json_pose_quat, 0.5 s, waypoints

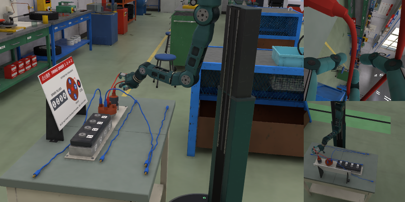R 421 -418 1025, 33 -92 -21, -22 -30 93, 28, tips 0 -24 152, 17 10 152, -19 11 152. Base. Camera 804 1682 1659, -25 -91 -34, -97 25 3
{"arm": {"position": [0.421, -0.418, 1.025], "rotation": [0.593, 0.779, 0.015, 0.201], "gripper": 0.028, "thumb": [0.000, -0.024, 0.152], "index": [0.017, 0.010, 0.152], "middle": [-0.019, 0.011, 0.152]}, "base": [0.000, 0.000, 0.000]}

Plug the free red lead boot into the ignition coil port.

{"arm": {"position": [0.415, -0.421, 1.029], "rotation": [0.587, 0.783, 0.006, 0.208], "gripper": 0.059, "index": [0.031, 0.018, 0.154], "middle": [-0.047, 0.027, 0.154]}}
